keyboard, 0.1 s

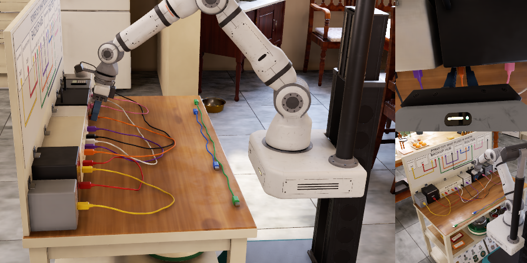R -323 660 1761, -27 96 -3, -13 0 99, 22. Base. Camera 1471, 1 37 93, 100 -3 0

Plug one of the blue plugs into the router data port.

> d1 r4 z7
